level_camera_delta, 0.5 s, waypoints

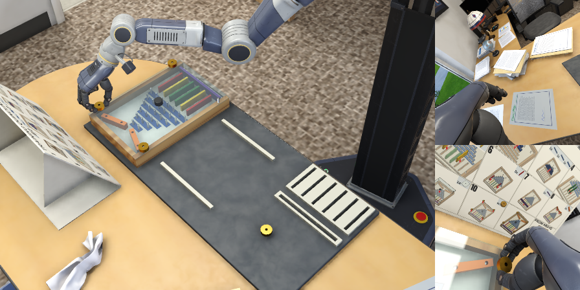R -373 1118 1122, 0 100 0, -90 0 -43, 20, tips 15 29 124, 24 64 125, 6 64 126, -10 40 60, -21 39 54. L 496 776 639, 0 100 0, 58 0 82, 96, tips 15 12 123, 21 -106 124, 4 -106 125, -13 -107 122, -28 -104 102. Base. Camera 1189, -3 76 65, 100 4 0

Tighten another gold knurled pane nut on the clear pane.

R500501500501616500485t501517495i499494499m500489496r499502497l500501498 L500500500 B500500500
